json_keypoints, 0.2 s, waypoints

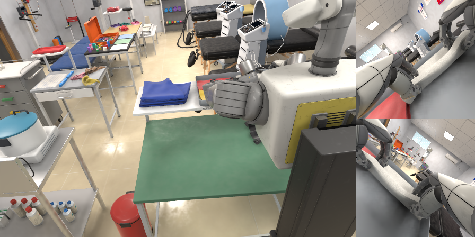R 848 -247 333, 34 7 -94, 92 20 34, 21, tips 16 32 134, 26 69 136, 6 71 135, -11 69 131. L 854 -75 333, 34 -9 -94, -90 25 -35, 20, tips 16 -34 134, 25 -69 136, 6 -71 136, -11 -69 131. Base. Camera -506 409 1028, 82 0 -57, -7 -99 -10
{"right": {"points": [807.2, -254.9, 445.7, 828.6, -250.6, 326.0, 866.6, -242.4, 340.2], "thumb": [15.6, 32.4, 133.8], "index": [26.1, 69.0, 135.6], "middle": [6.4, 70.9, 134.8], "ring": [-11.2, 68.5, 131.3]}, "left": {"points": [813.5, -64.4, 445.4, 835.7, -70.4, 326.0, 871.8, -80.5, 339.9], "thumb": [15.8, -33.6, 133.8], "index": [25.4, -69.0, 136.4], "middle": [6.3, -70.6, 135.8], "ring": [-11.4, -69.2, 131.5]}, "base": [0.0, 0.0, 0.000]}

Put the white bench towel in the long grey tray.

{"right": {"points": [807.2, -255.1, 445.6, 818.2, -252.7, 321.9, 876.9, -240.0, 343.9], "thumb": [13.4, 20.7, 133.9], "index": [24.8, 81.2, 134.8], "middle": [6.1, 79.1, 135.0], "ring": [-11.2, 76.7, 131.2]}, "left": {"points": [813.3, -64.6, 445.4, 824.1, -67.2, 321.5, 883.1, -83.9, 344.3], "thumb": [13.8, -19.6, 133.6], "index": [24.6, -81.3, 135.0], "middle": [6.3, -79.8, 135.1], "ring": [-11.4, -79.4, 131.5]}}
